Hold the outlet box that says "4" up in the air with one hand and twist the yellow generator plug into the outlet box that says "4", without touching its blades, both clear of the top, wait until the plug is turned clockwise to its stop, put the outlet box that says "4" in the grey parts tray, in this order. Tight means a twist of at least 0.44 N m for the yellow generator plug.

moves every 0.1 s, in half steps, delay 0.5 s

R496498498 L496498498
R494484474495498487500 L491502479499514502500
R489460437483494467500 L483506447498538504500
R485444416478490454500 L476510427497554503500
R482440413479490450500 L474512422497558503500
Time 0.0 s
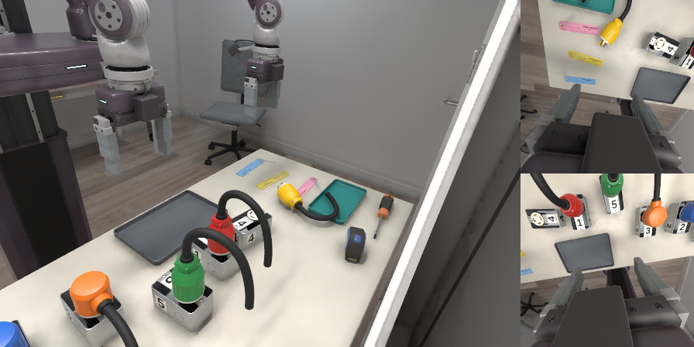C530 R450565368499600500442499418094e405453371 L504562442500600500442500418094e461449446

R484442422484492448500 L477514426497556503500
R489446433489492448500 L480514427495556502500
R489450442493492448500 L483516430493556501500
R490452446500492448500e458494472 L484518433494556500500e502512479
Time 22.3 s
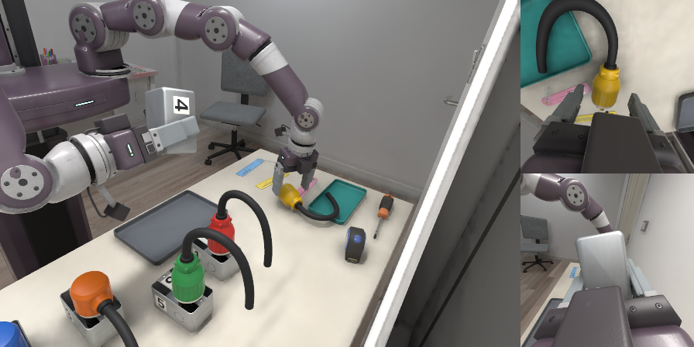C530 R470546367563495578572465440065e397494343 L528615428494599511408499460083e479512434

L498496499
hold
L498496499500500500460
L497496501500500500460
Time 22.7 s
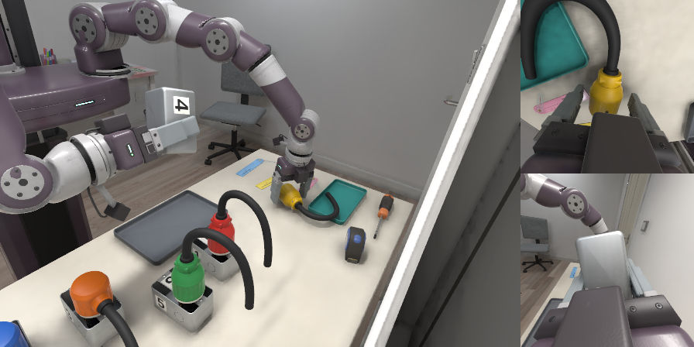C530 R470546367563495578572465440065e397494343 L528621429495599511408500460083e479518434

L496498500500500500460
L496498500500500500490
L496482498500500500490
L498452499500500500490
L501422498502498496500
L499408497502494490500
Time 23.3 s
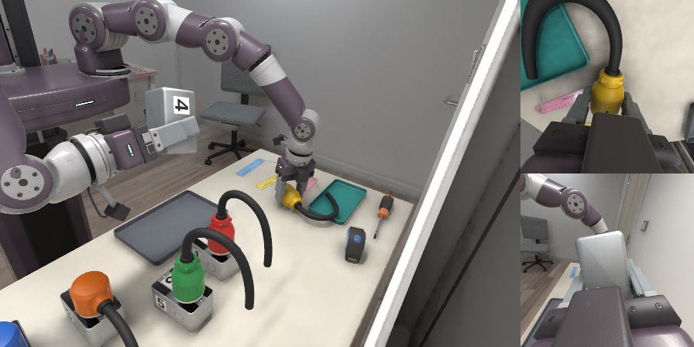C530 R470546367563495578572465440065e397494343 L528621429495599511408500460054e479518434

L499398493503488482500
L497388490504480474500
R500490500509504499500 L498378484502476464500
R506476502524514499500 L496374477495474455500
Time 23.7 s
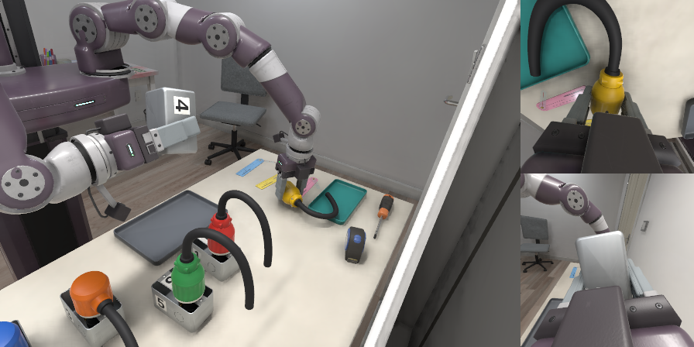C530 R470546367563495578572465440065e397494343 L528616429495599511408500460054e479514434

R507464505538524498500 L493374469487474453500
R508458506541526495500 L487378462477476456500
R510458506540526493500 L486384455469480459500
R510458506541526489500 L483390447461484463500
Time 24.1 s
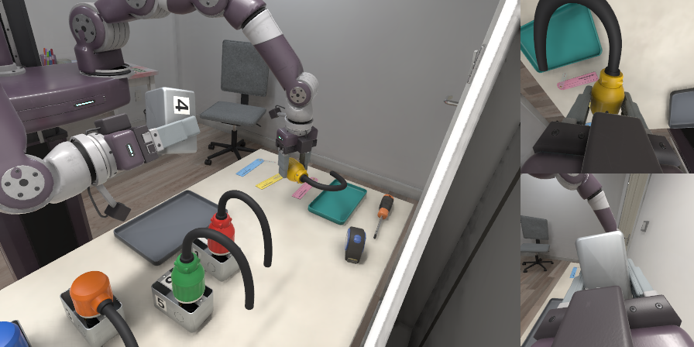C530 R470546367562495578572465440065e397494343 L528596428507599513413513452054e473492433

R509454504539526484500 L480394444455486468500
R509454504536526480500 L476398443450490473500
R507454505536524476500e512520550 L474402442448494479500
R506454507532522470500e504532554 L471410438445496486500e472478510
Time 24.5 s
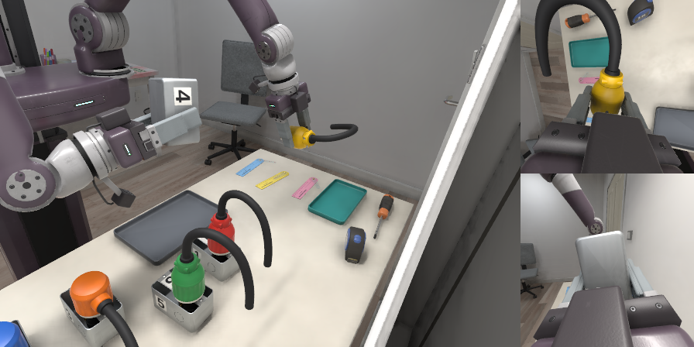C530 R472540368573477564561481423065e398494347 L527569421539592507433534434054e456468433

R504454506529520466500 L472414437443500492500
R502458505526520463500 L468420435442504498500
R498468504519516469500 L469424440444506505500
R497484503511506485500 L466432441445508512500
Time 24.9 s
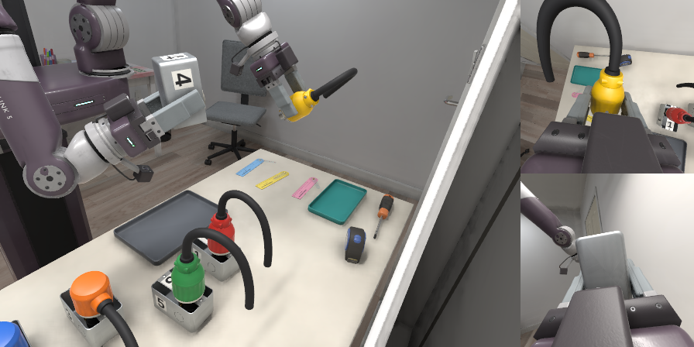C530 R475531368580453538544501410065e401495355 L523546409560578485448524418054e438456438

Re489514506 L463440442447512519500e498492504
R496494500501500498500 L462446445451514525500
L461456452456516529500
L465466458460518533500
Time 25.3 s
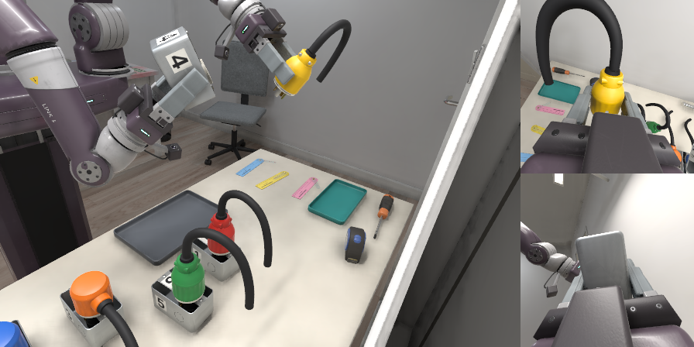C530 R476521369569429513530513406065e404502366 L517527395565562455450490414054e429448441

L467478465468518535500
L464490472476514531500
L459502479485510522500
L454514485492506510500
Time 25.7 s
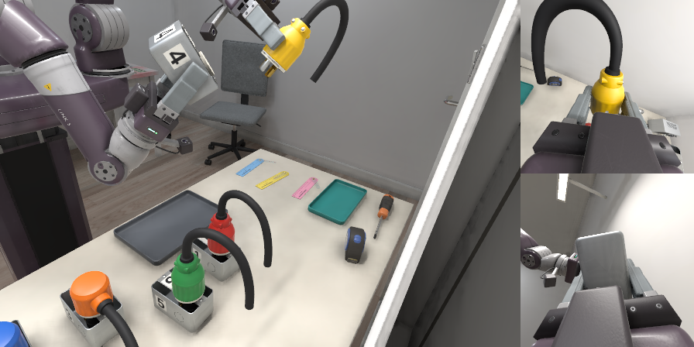C530 R476520370564424507529515405065e402506369 L509515382552548430450451429054e427445443

L461514490497504503500
L478506495499502502500
hold
hold
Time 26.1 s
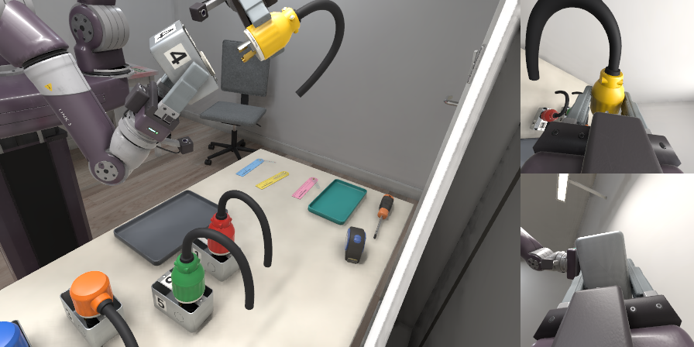C530 R477520370564424507529515405065e402506369 L501511374532540414460424450054e430445443

hold
hold
hold
L494496500
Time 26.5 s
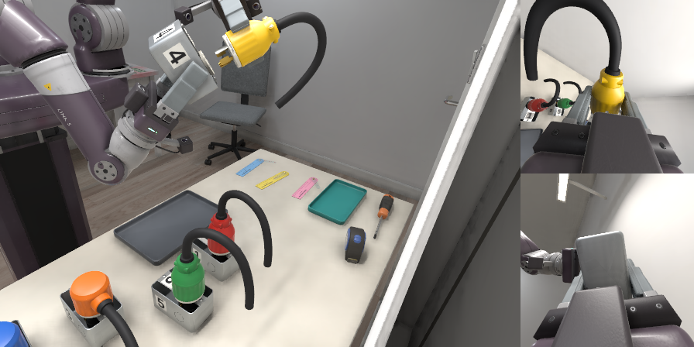C530 R476520370564424507529515405065e402506369 L494513372527538412463420454054e429446442

hold
hold
hold
L490492498499500493500
L486490497499498487500
